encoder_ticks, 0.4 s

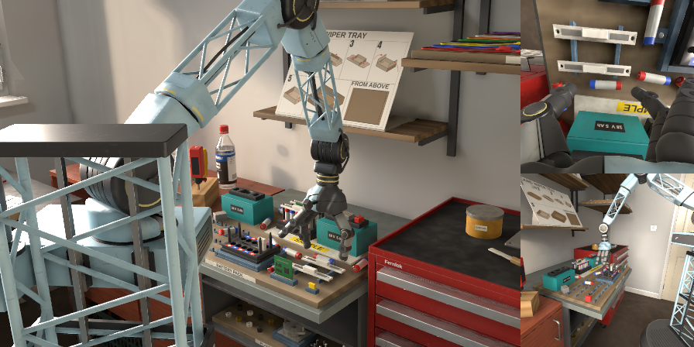R joints 39 51 11 104 -15 34 -76, 596 -315 926, -9 7 -99, 54 84 1, 97, tips 0 -66 176, 30 123 158, 0 54 178, -30 123 158. Torso joints 667. Base. Camera -934 -416 1633, 94 16 -31, 16 -99 -4
2493,2624,2173,3227,1882,2432,1178,97,0,-66,176,30,123,158,0,54,178,-30,123,158,667,0,0,2048

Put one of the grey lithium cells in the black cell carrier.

2493,2623,2173,3228,1882,2428,1180,78,0,-53,176,30,125,157,0,48,178,-30,125,157,667,0,0,2048
